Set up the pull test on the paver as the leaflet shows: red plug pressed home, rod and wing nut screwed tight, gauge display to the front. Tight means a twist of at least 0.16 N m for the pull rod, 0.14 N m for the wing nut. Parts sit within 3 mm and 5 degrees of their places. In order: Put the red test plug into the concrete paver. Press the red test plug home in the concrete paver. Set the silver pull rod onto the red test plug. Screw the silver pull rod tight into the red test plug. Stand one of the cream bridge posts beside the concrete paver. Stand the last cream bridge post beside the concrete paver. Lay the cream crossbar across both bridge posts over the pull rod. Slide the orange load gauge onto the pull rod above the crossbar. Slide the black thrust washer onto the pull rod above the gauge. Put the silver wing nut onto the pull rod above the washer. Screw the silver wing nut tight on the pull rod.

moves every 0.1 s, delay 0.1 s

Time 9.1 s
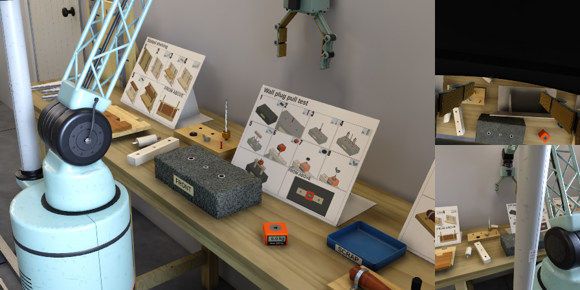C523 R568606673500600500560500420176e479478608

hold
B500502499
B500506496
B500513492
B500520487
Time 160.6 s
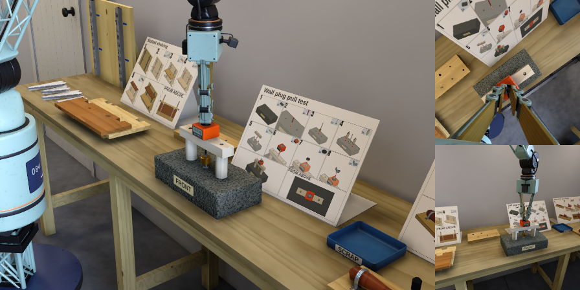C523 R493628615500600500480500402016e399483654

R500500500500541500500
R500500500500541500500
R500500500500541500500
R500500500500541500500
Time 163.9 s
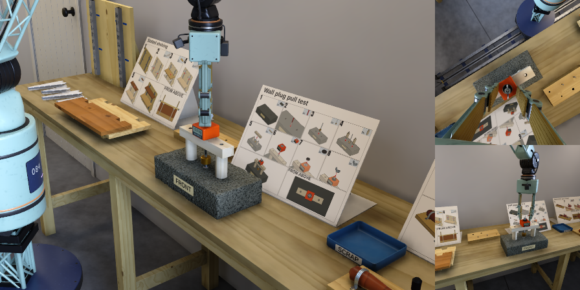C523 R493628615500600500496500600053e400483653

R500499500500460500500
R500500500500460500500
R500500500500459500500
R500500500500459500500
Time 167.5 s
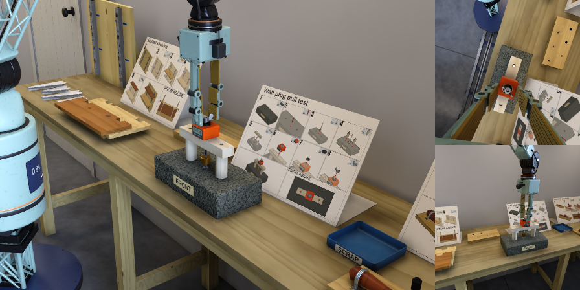C523 R493628615500600500563500578053e399483654

hold
R500500500500500500460
R500500500500500500460
R500500500500501500460
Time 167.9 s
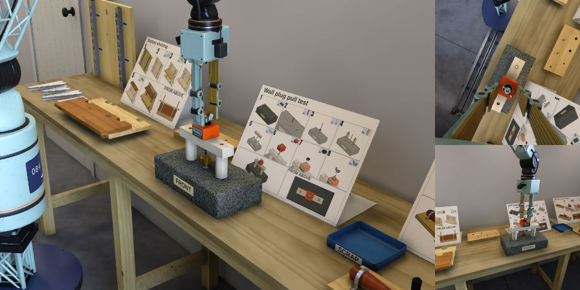C523 R493628615500600500557499582053e399483653

R500500500500501500460
R500500500500500500460
hold
hold
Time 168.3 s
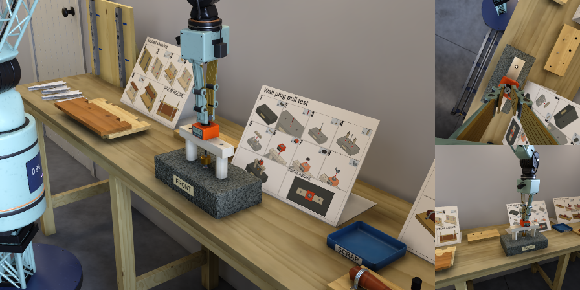C523 R493628615500600500557499582016e399483653

hold
R500500500500503500500
R500500500500517500500
R500500500500532500500
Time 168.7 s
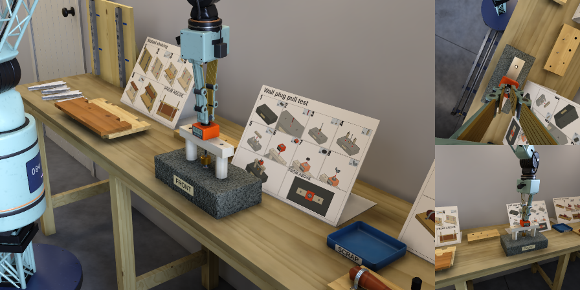C523 R493628615500600500559499581016e399483653

R500500500500539500500
R500500500500541500500
R500500500500541500500
R500500500500540500500
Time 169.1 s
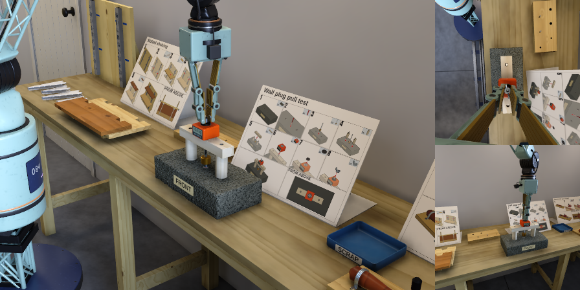C523 R493628615500600500592499538016e399483654

R500500500500540500500
R500500500500541500500
R500500500500541500500
R500500500500541500500
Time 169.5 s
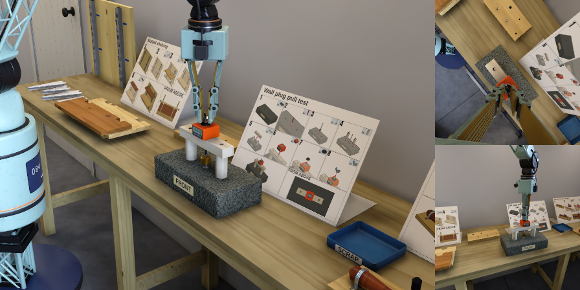C523 R493628615500600500598500478016e399483654

R500500500500541500500
R500500500500540500500
R500500500500540500500
R500500500500541500500
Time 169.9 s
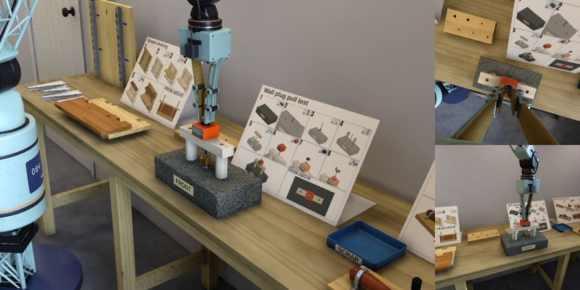C523 R493628615500600500561500421016e399483654

R500500500500541500500
R500500500500540500500
R500500500500540500500
R500500500500541500500
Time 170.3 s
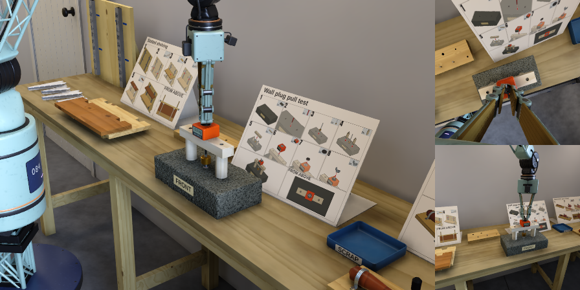C523 R493628615500600500511500401016e399483654

R500500500500541500500
R500500500500541500500
R500500500500541500500
R500500500500540500500
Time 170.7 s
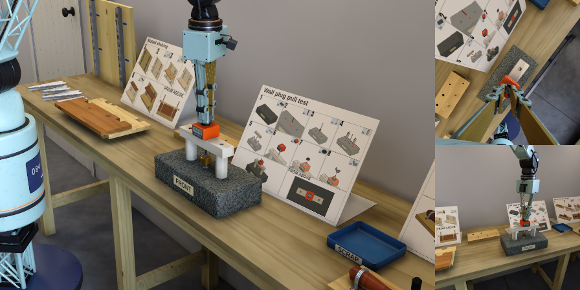C523 R493628615500600500451500413016e399483654

R500500500500540500500
R500500500500541500500
R500500500500541500500
R500500500500541500500
